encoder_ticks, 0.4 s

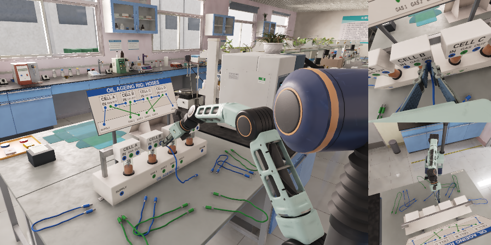R joints -2 35 -3 74 32 33 -42, 789 70 222, 66 26 -70, 36 -93 0, 12. Torso joints 272. Base. Camera -209 481 727, 83 -43 -34, -45 -89 2
2026,2443,2011,2885,2416,2419,1565,12,272,0,0,2048

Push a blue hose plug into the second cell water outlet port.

2019,2476,2018,2846,2424,2389,1568,0,272,0,0,2048
